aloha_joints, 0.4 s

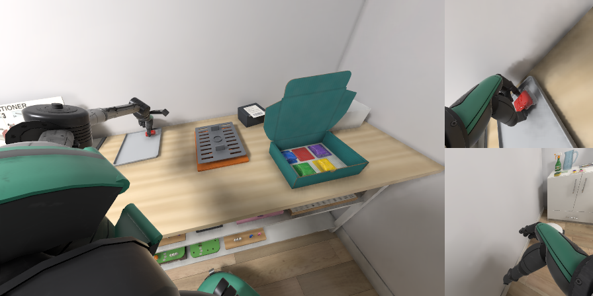R joints -10 10 1 143 131 104 -60, 354 -407 100, 65 -40 -64, -53 -85 -1, 96, tips 15 -12 123, 21 106 124, 4 106 125, -13 107 122, -28 104 102. L joints 92 81 -109 50 69 -44 33, 392 810 20, -25 18 -95, -62 -78 1, 19, tips 15 -23 124, 15 -70 126, 6 -44 73, -10 -40 65, -21 -39 59. Torso joints 234. Base. Head 38 36. Camera 128 54 472, 55 49 -67, 61 -79 -8
[1.604, 1.418, -1.910, 0.879, 1.204, -0.768, 0.578, 0.20, 0.015, -0.023, 0.124, 0.015, -0.070, 0.126, 0.006, -0.044, 0.073, -0.010, -0.040, 0.065, -0.021, -0.039, 0.059, -0.168, 0.180, 0.024, 2.503, 2.288, 1.813, -1.039, 1.00, 0.015, -0.012, 0.123, 0.021, 0.106, 0.124, 0.004, 0.106, 0.125, -0.013, 0.107, 0.122, -0.028, 0.104, 0.102, 0.234, 0.000, 0.000, 0.000, 0.657, 0.629]

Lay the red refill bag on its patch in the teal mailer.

[1.685, 1.512, -1.856, 1.070, 1.034, -0.872, 0.624, 0.00, 0.016, -0.030, 0.123, 0.016, -0.061, 0.124, 0.006, -0.044, 0.068, -0.010, -0.040, 0.061, -0.020, -0.040, 0.055, -0.169, 0.180, 0.025, 2.503, 2.289, 1.812, -1.039, 1.00, 0.015, -0.012, 0.123, 0.021, 0.106, 0.124, 0.004, 0.106, 0.125, -0.013, 0.107, 0.122, -0.028, 0.104, 0.102, 0.234, 0.000, 0.000, 0.000, 0.655, 0.629]
